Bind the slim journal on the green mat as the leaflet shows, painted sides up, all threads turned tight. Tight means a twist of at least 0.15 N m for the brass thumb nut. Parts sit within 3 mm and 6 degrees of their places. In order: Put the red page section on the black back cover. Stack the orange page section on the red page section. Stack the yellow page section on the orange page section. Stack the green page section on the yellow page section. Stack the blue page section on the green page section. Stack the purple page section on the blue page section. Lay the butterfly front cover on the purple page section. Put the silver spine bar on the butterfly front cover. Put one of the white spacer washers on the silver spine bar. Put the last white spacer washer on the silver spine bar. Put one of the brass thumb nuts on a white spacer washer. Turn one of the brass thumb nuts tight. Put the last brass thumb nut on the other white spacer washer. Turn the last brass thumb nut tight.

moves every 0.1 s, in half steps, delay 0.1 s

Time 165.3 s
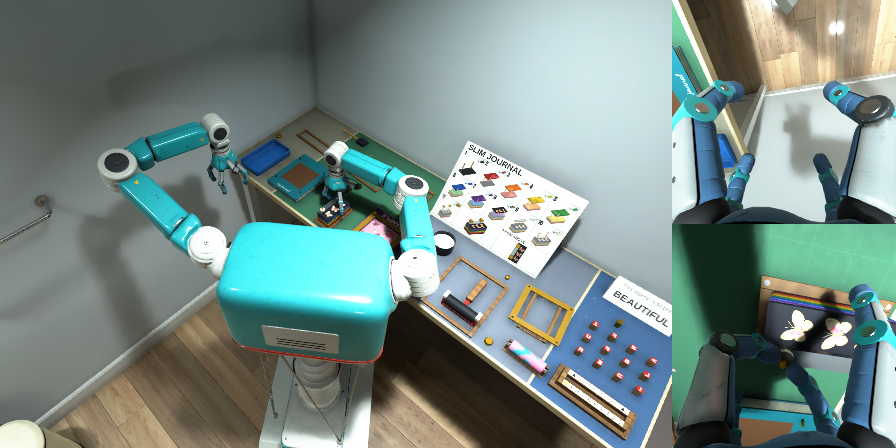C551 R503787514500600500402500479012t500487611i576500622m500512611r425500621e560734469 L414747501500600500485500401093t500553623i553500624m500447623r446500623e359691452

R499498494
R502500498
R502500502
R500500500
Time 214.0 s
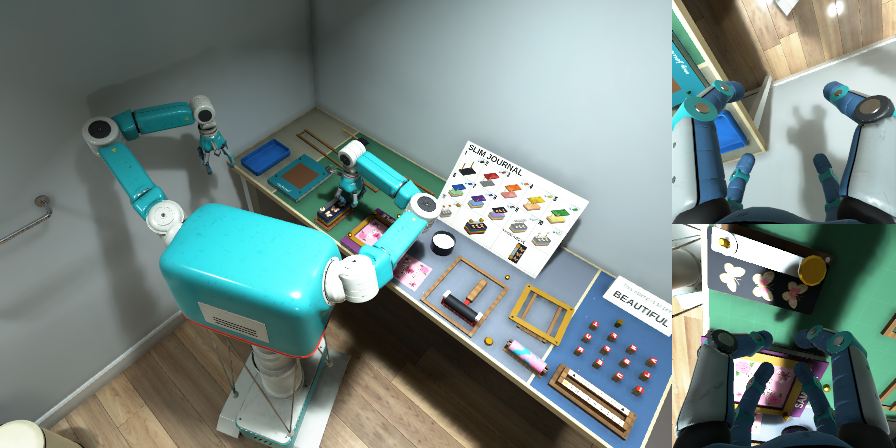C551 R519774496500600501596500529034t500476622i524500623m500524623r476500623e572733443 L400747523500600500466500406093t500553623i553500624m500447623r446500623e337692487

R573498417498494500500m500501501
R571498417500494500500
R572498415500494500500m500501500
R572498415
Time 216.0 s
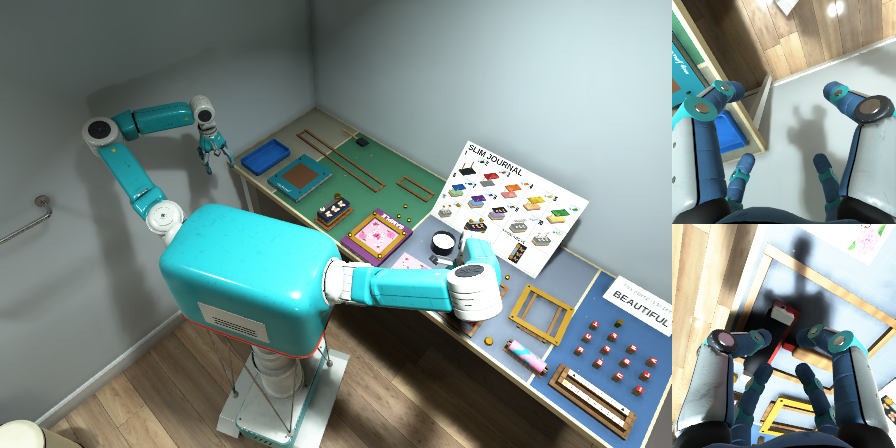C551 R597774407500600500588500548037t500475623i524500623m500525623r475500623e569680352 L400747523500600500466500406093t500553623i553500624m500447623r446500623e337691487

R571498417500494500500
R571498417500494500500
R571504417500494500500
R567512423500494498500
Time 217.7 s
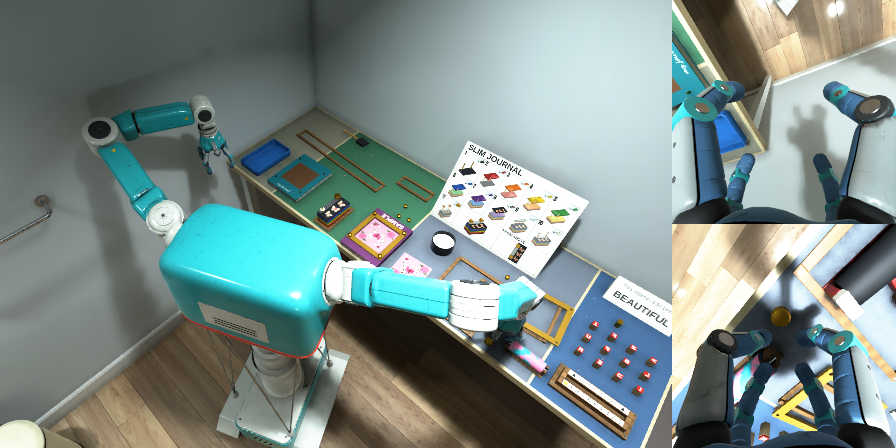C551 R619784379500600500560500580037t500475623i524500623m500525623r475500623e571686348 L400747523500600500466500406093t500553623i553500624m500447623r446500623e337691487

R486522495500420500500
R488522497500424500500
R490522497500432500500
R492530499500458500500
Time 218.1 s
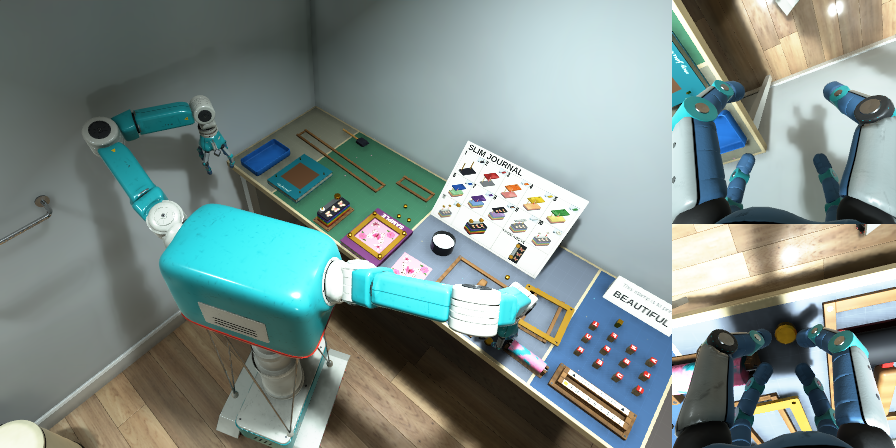C551 R617790378500600500506500600037t500475623i524500623m500525623r475500623e572688347 L400747523500600500466500406093t500553623i553500624m500447623r446500623e337691487

R496538498500484498500
R500534498
R500522498
R500510498
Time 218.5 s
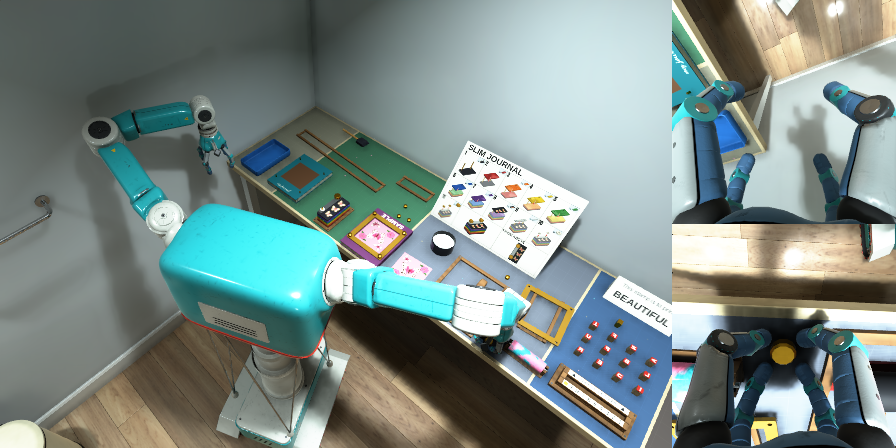C551 R616797378500600500493500600037t500475623i524500623m500525623r475500623e575691349 L400747523500600500466500406093t500553623i553500624m500447623r446500623e337691487

Rt500499500
Ri501500501
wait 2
R500500500t500499501i502500501m500500501
R500496500t500503501i498500501m500497501r504500500
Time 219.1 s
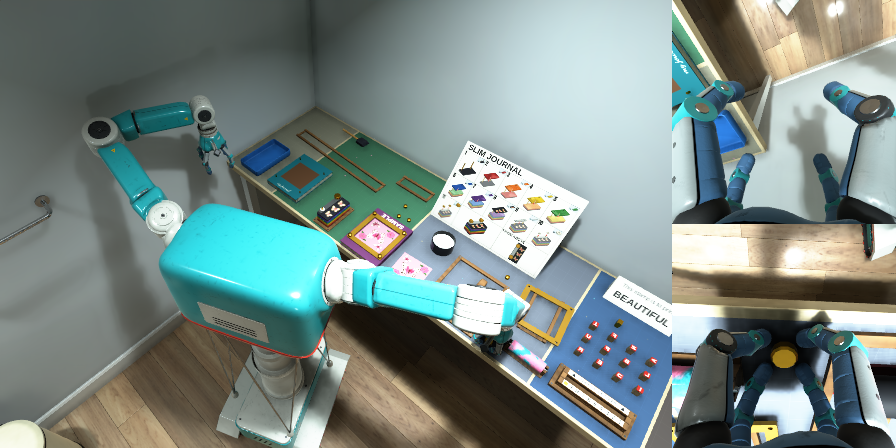C551 R616797378501600500493500600037t500475623i524500623m500525623r475500623e575691349 L400747523500600500466500406093t500553623i553500624m500447623r446500623e337691487

Rt500511500i489500500m500489500r512500500
R500500500t500505498i493500498m500493498r508500498
R500500500t500515493i479500490m500478490r521500490
Rt500522487i470500480m500469480r530500480
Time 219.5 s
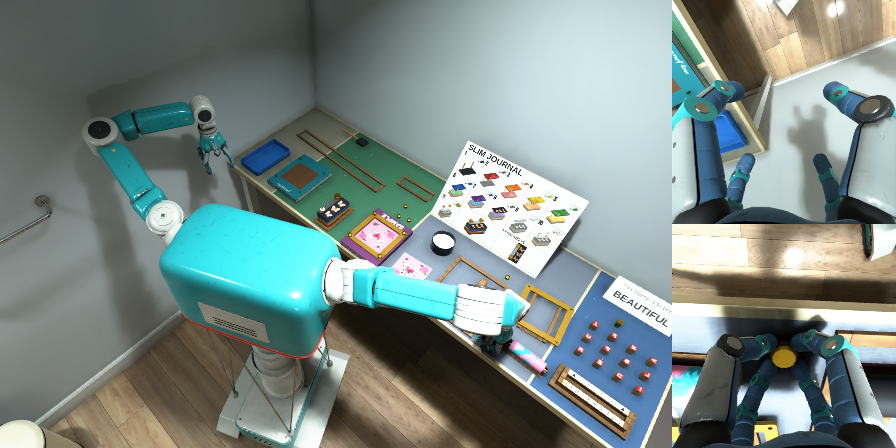C551 R616797378500600500493500600020t500483622i517500622m500516622r484500622e575691349 L400747523500600500466500406093t500553623i553500624m500447623r446500623e337691487

Rt500522487i469500479m500469479r531500478
R498498500m500471480r530500479
hold
R500500500
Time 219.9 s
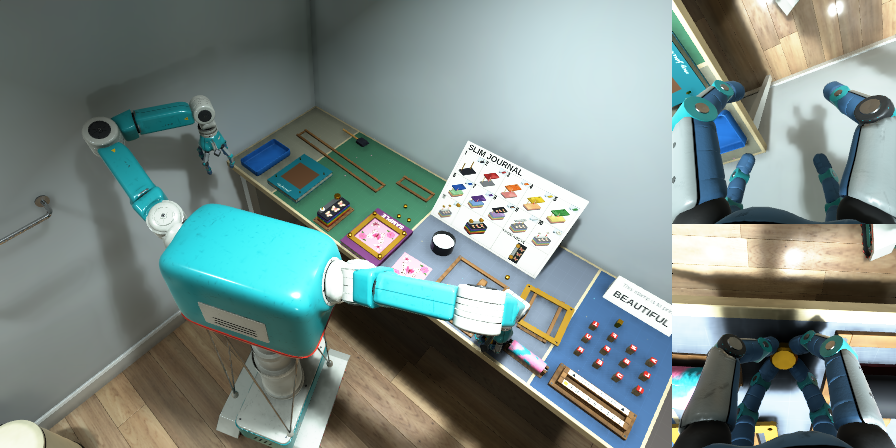C551 R616797378500600500493500600017t500485621i515500621m500515621r485500621e575691349 L400747523500600500466500406093t500553623i553500624m500447623r446500623e337691487

hold
R500500498
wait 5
R500482498500498502500
R500462498500492502500
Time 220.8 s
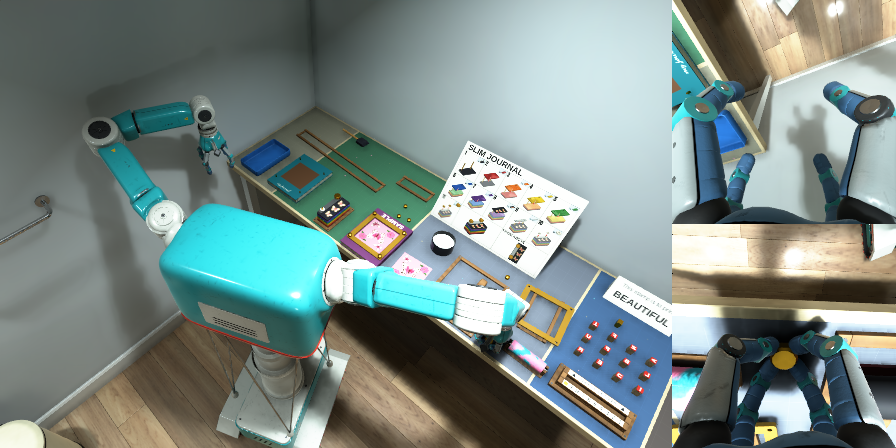C551 R616796378500600500493500600017t500485621i515500621m500515621r485500621e575690349 L400747523500600500466500406093t500553623i553500624m500447623r446500623e337691487

R500434500500474500500
R494414503500456500500
R480410518500440500500
R459422538500432500500
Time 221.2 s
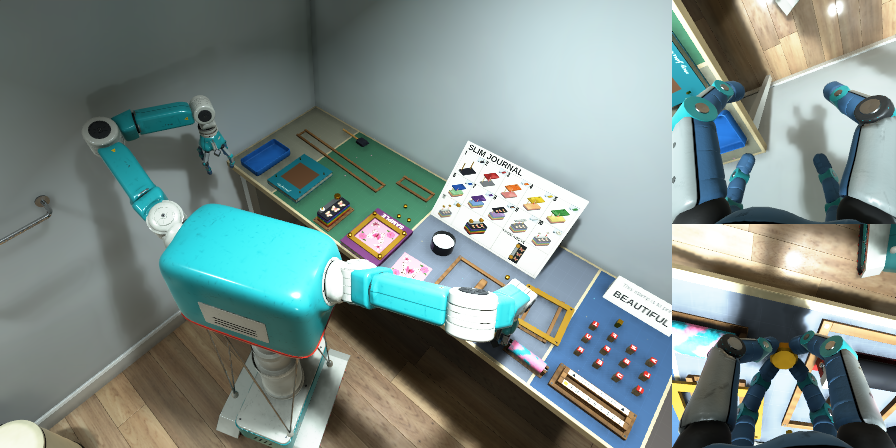C551 R614780380500600500464500593017t500485621i515500621m500515621r485500621e567686343 L400747523500600500466500406093t500553623i553500624m500447623r446500623e337691487

R439452558500434500500
R428482571500440500500
R431496581500442500500
R438498586500442500500
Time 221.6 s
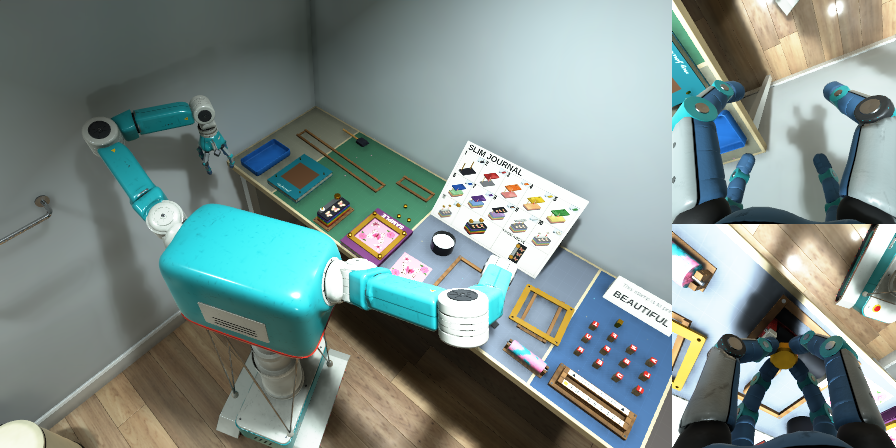C551 R600774394500600500425500566017t500485621i515500621m500515621r485500621e565684342 L400747523500600500466500406093t500553623i553500624m500447623r446500623e337691487

R444498594500440502500
R453498597500442502500
R457498598500444500500
R457498598500444500500
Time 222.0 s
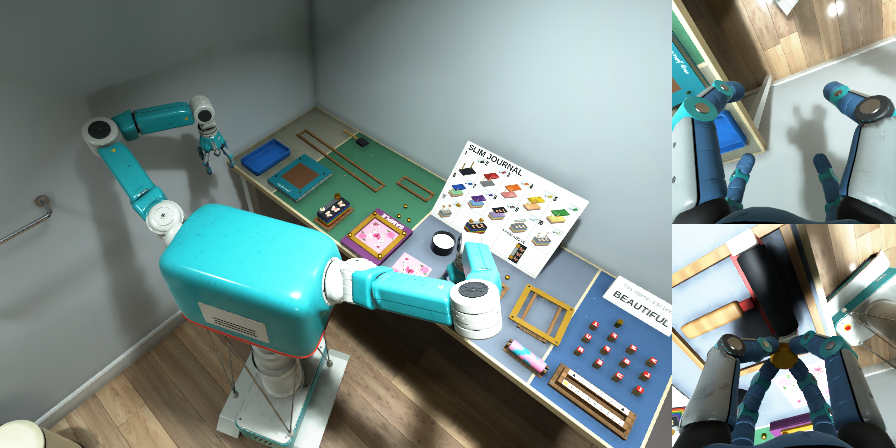C551 R590774415500600500404500528017t500485621i515500621m500515621r485500621e576690351 L400747523500600500466500406093t500553623i553500624m500447623r446500623e337691487

R453498597502444500500
R449498595502442500500
R440498590500442500500
R434496584500444500500
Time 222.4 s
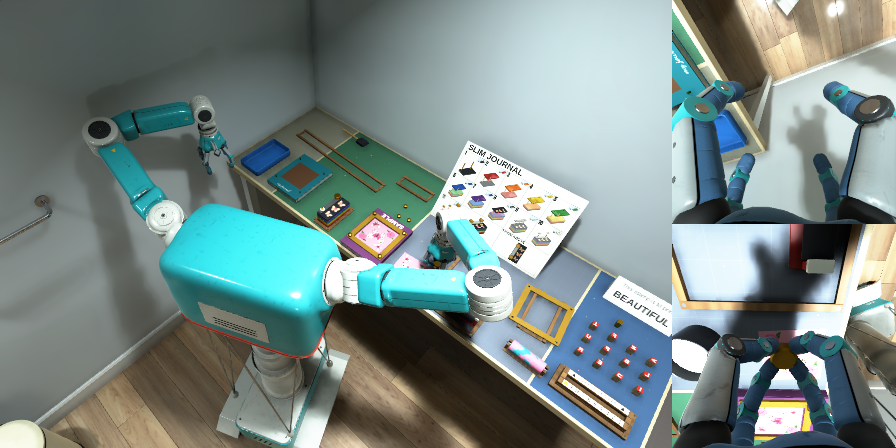C551 R578774436500600500401500484017t500485621i515500621m500515621r485500621e588701367 L400747523500600500466500406093t500553623i553500624m500447623r446500623e337691487

R427496579500444500500
R420498574502444500500e523542598
R414498566502444502500
R409496561500442500500
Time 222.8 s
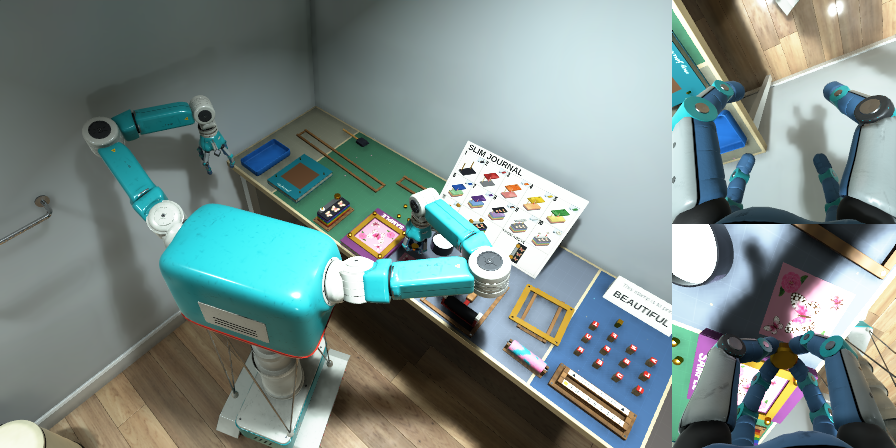C551 R561774452500600500416500445017t500485621i515500621m500515621r485500621e594711388 L400747523500600500466500406093t500553623i553500624m500447623r446500623e337691487

R406498553500442500500
R404498547500444500500
R397498540500444500500
R395496534500442500500
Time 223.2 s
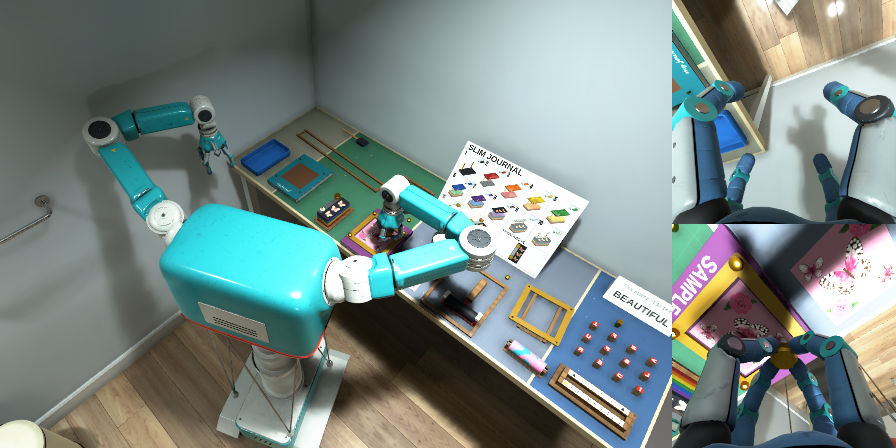C551 R540774463500600500448500415017t500485621i515500621m500515621r485500621e591718411 L400747523500600500466500406093t500553623i553500624m500447623r446500623e337691487

R399496533500442502500e457514602
R401498539500442502500
R404498551502442502500
R411498560502442500500
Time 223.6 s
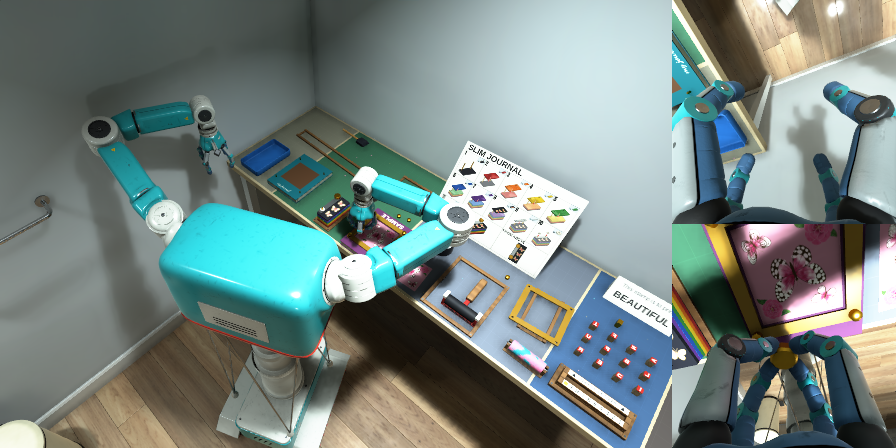C551 R518774472499600500489500401017t500485621i515500621m500515621r485500621e580722434 L400747523500600500466500406093t500553623i553500624m500447623r446500623e337691487

R416496568500444500500
R418496570500446500500
R420498570502446500500
R426504567502448500500
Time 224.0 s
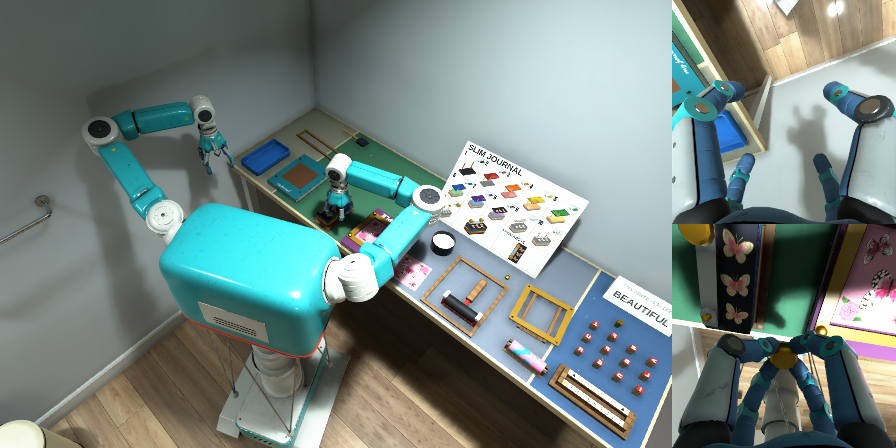C551 R501774488500600500531500405017t500485621i515500621m500515621r485500621e563724451 L400747523500600500466500406093t500553623i553500624m500447623r446500623e337691487

R446516549500452500500
R468526527500458502500
R489518509502474502500
R498504502
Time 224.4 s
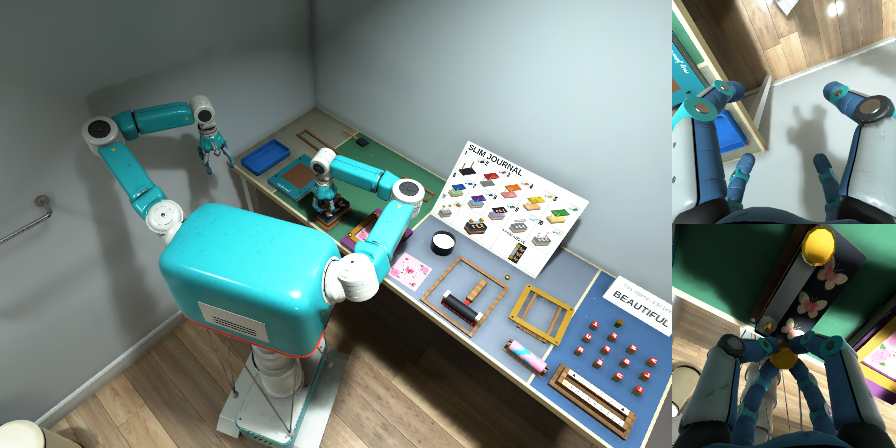C551 R493779495499600500557500418017t500485621i515500621m500515621r485500621e555726457 L400747523500600500466500406093t500553623i553500624m500447623r446500623e337691487

hold
hold
R495498507500492500500
R491498515500482500500
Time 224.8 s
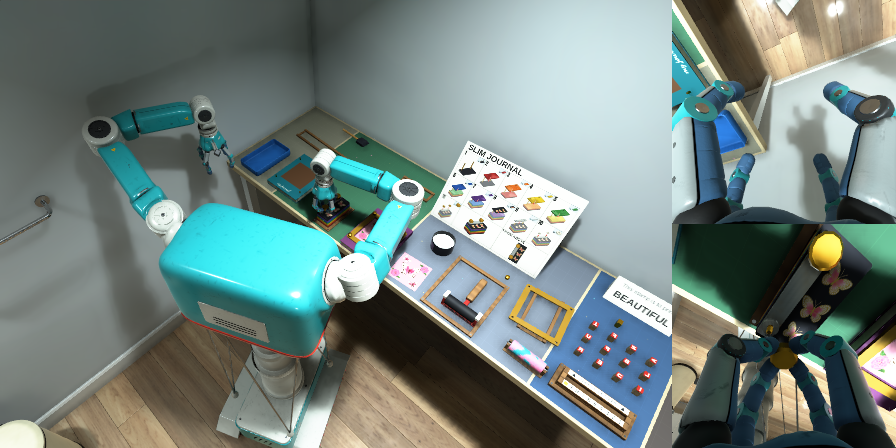C551 R492779496499600500559501419017t500485621i515500621m500515621r485500621e554726457 L400747523500600500466500406093t500553623i553500624m500447623r446500623e337691487

R488498519500476500500
R488500517500476500500
R493504511500484500500
R496508504
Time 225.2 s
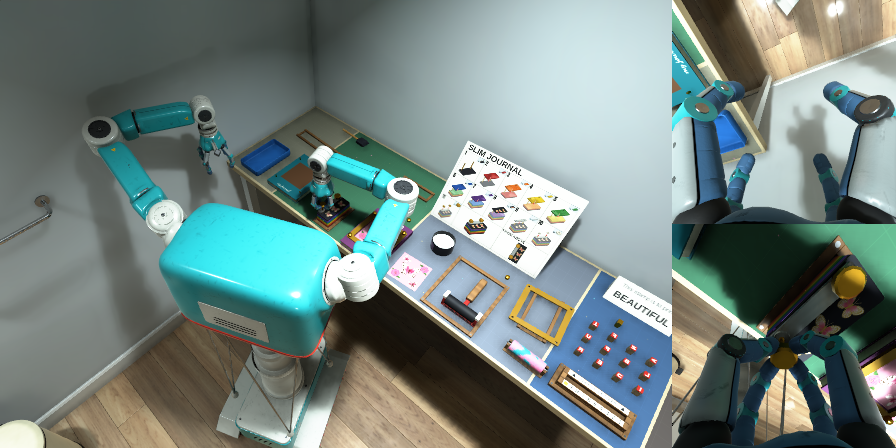C551 R490780500499600500571500430017t500485621i515500621m500515621r485500621e551727459 L400747523500600500466500406093t500553623i553500624m500447623r446500623e337691487

R498508500
R500506498
R500506498t500521487i470500479r529500480
R500506498
